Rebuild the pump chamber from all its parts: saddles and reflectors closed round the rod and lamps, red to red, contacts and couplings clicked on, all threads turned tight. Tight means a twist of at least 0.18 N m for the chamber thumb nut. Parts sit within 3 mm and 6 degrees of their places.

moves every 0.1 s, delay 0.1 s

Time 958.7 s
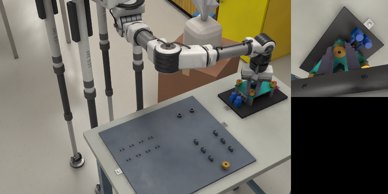C542 R605743525500600501406500533025e518681500

R500500500500556499500
R500500500500537499500
hold
R500499500500502500500
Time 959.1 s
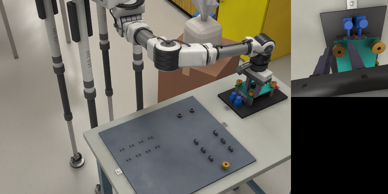C542 R605743525501600500444500583033e517680500

hold
hold
hold
R500501500500477500500e500500500
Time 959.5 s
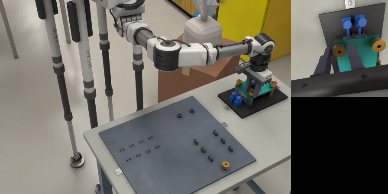C542 R605742525501600500444500583033e518680500

R500501500500454500500
R500500500500442500500e500506499
R500500500500441500500
R500500500500440500500e500506499
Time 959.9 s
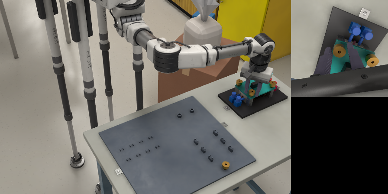C542 R605743525501600501403501526033e518682500

R500500500499440500500
R500500500499441500500e502505500
R500500500500441500500
R500500500500441500500e502505500
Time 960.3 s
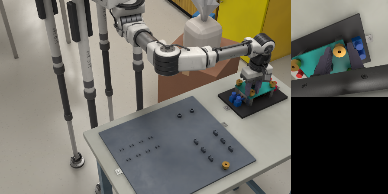C542 R605743525501600501416501446033e518685500

R500500500500440500500
R500500500499440500500e501503500
R500500500499441500500
R500500500499441500500e500501500
